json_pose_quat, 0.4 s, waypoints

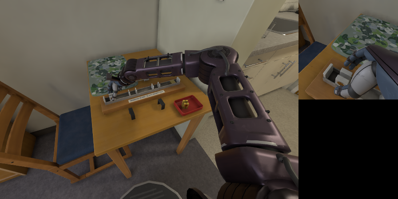R 555 52 817, -18 45 -87, 97 21 -9, 45, tips 13 10 105, 20 66 106, 5 68 105, -8 34 50, -18 34 45. Base. Head -15 47. Camera 128 -22 1208, 66 -17 -73, -26 -97 0
{"arm": {"position": [0.555, 0.052, 0.817], "rotation": [0.221, -0.615, -0.747, -0.121], "gripper": 0.045, "thumb": [0.013, 0.010, 0.105], "index": [0.020, 0.066, 0.106], "middle": [0.005, 0.068, 0.105], "ring": [-0.008, 0.034, 0.050], "little": [-0.018, 0.034, 0.045]}, "base": [0.000, 0.000, 0.000], "head": [-0.259, 0.822]}

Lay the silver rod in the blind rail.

{"arm": {"position": [0.576, 0.023, 0.844], "rotation": [0.225, -0.618, -0.740, -0.141], "gripper": 0.044, "thumb": [0.013, 0.011, 0.105], "index": [0.020, 0.068, 0.106], "ring": [-0.008, 0.034, 0.053], "little": [-0.017, 0.032, 0.049]}}
